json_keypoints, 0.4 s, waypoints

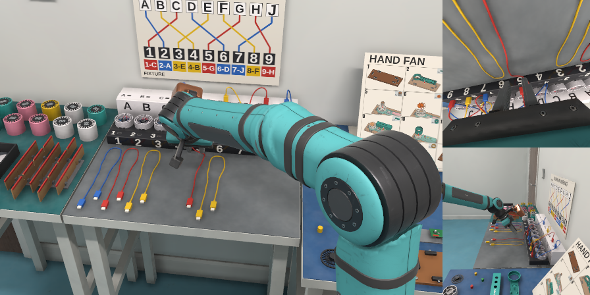R 801 -48 863, 45 -35 -82, 60 80 -1, 24. Base. Camera -111 387 1607, 70 -39 -59, -49 -87 0
{"arm": {"points": [746.7, -6.9, 962.1, 788.0, -65.9, 863.6, 814.2, -30.9, 863.4]}, "base": [0.0, 0.0, 0.000]}

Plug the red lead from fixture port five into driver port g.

{"arm": {"points": [739.2, -5.5, 988.5, 735.6, -30.4, 869.2, 761.8, 4.6, 869.1]}, "base": [-0.1, 0.0, 0.000]}
